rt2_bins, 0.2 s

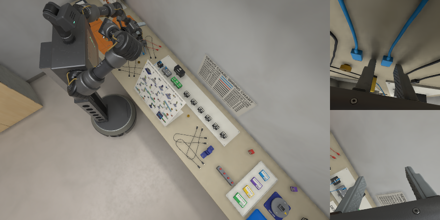R 448 128 1402, 69 58 -42, 52 0 85, 72. L 469 394 797, 17 -64 -75, 97 26 0, 33. Base. Camera 405 -735 2284, 11 31 -94, 98 -17 6

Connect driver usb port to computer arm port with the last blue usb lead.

0 128 128 128 128 128 128 89 128 128 127 128 128 128 179 128 128 128
